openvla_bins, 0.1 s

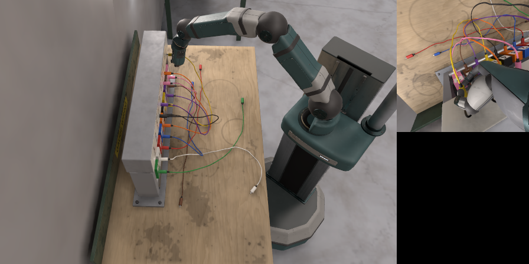R -115 -345 1507, -43 -27 86, 5 94 32, 3, tips 18 33 107, 18 58 108, 6 45 62. Base. Camera 1340, 0 -54 -84

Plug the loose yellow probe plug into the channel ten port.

127 128 128 128 128 128 0 128 128 128 128 128 128 128 128 128 128 128 128
